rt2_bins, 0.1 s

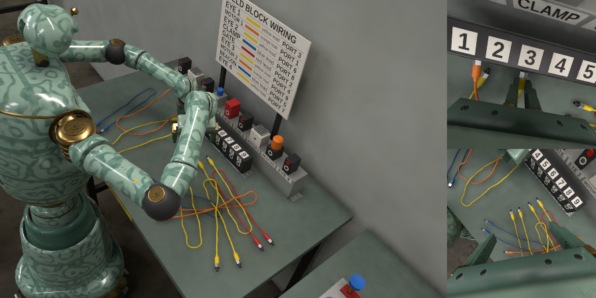R 410 -316 1073, 16 30 -94, 89 -46 0, 110. L 560 -101 896, 22 2 -98, 1 -100 -1, 13. Base. Camera -124 -1019 1937, 49 51 -71, 79 -60 12

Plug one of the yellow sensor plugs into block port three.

0 128 128 128 128 128 128 0 128 128 128 128 128 128 255 128 128 128
